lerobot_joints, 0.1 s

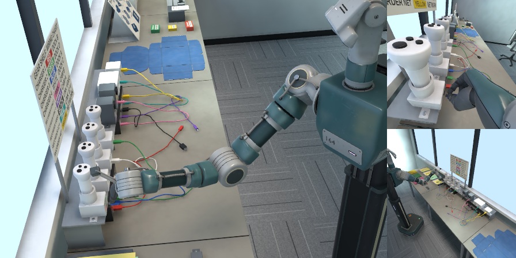R joints 44 11 3 61 -40 -102 123, 625 -432 157, 35 -32 -88, -68 -73 0, 0, tips 12 45 121, 17 56 125, 7 45 63, -10 43 56, -22 42 51. Torso joints 733. Base. Camera 995 636 1168, -45 -69 -57, -82 57 -5
{"j1.pos": 43.6, "j2.pos": 11.3, "j3.pos": 2.9, "j4.pos": 61.3, "j5.pos": -40.5, "j6.pos": -102.2, "j7.pos": 122.5, "grip.pos": 0, "thumb_x.pos": 11.8, "thumb_y.pos": 44.7, "thumb_z.pos": 121.1, "index_x.pos": 16.7, "index_y.pos": 55.7, "index_z.pos": 124.9, "middle_x.pos": 6.6, "middle_y.pos": 44.6, "middle_z.pos": 62.8, "ring_x.pos": -9.8, "ring_y.pos": 43.1, "ring_z.pos": 56.2, "little_x.pos": -22.0, "little_y.pos": 41.7, "little_z.pos": 51.2, "t1.pos": 733.2, "forward.pos": 0.0, "left.pos": 0.0, "turn_left.pos": 0.0}

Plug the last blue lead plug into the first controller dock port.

{"j1.pos": 38.9, "j2.pos": 12.5, "j3.pos": 1.3, "j4.pos": 71.2, "j5.pos": -38.1, "j6.pos": -104.7, "j7.pos": 117.5, "grip.pos": 1, "thumb_x.pos": 17.3, "thumb_y.pos": 61.1, "thumb_z.pos": 113.6, "index_x.pos": 20.7, "index_y.pos": 31.6, "index_z.pos": 113.4, "middle_x.pos": 6.6, "middle_y.pos": 45.6, "middle_z.pos": 61.3, "ring_x.pos": -10.8, "ring_y.pos": 43.6, "ring_z.pos": 54.7, "little_x.pos": -22.0, "little_y.pos": 42.2, "little_z.pos": 49.7, "t1.pos": 732.6, "forward.pos": -0.2, "left.pos": 0.0, "turn_left.pos": 0.0}
